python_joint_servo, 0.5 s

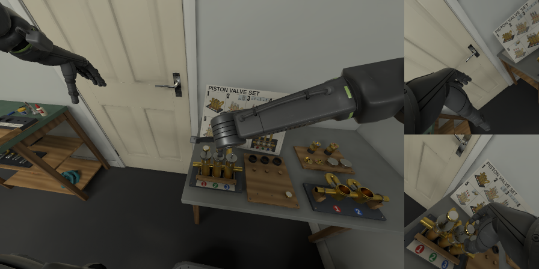R joints 122 14 -120 117 70 -65 109, 469 6 178, 0 0 -100, 100 -1 0, 21, tips 7 18 102, 15 66 107, 5 36 61, -8 34 52, -18 34 47. L joints 168 75 -136 110 97 -81 31, 443 370 386, 0 0 -100, -100 0 0, 81, tips 13 10 103, 18 -89 104, 3 -90 105, -11 -90 102, -24 -88 86. Torso joints 698. Base. Camera 133 15 561, 72 11 -68, 15 -99 0
right.servo_j([2.125, 0.252, -2.094, 2.040, 1.219, -1.143, 1.902])
right.gripper.move(0.021)
right.move_thumb(0.007, 0.018, 0.102)
right.move_index(0.015, 0.066, 0.107)
right.move_middle(0.005, 0.036, 0.061)
right.move_ring(-0.008, 0.034, 0.052)
right.move_little(-0.018, 0.034, 0.047)
left.servo_j([2.934, 1.313, -2.370, 1.924, 1.695, -1.420, 0.532])
left.gripper.move(0.081)
left.move_thumb(0.013, 0.010, 0.103)
left.move_index(0.018, -0.089, 0.104)
left.move_middle(0.003, -0.090, 0.105)
left.move_ring(-0.011, -0.090, 0.102)
left.move_little(-0.024, -0.088, 0.086)
torso.move(0.698)
base.move(0.000, 0.000, 0.000)

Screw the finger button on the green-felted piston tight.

right.servo_j([2.115, 0.360, -2.111, 2.067, 1.153, -0.945, 1.594])
right.gripper.move(0.024)
right.move_thumb(0.012, 0.014, 0.104)
right.move_index(0.014, 0.064, 0.106)
right.move_middle(0.005, 0.036, 0.062)
right.move_ring(-0.008, 0.034, 0.055)
right.move_little(-0.018, 0.034, 0.048)
left.servo_j([2.931, 1.309, -2.370, 1.923, 1.697, -1.417, 0.534])
base.move(0.000, 0.000, -0.001)
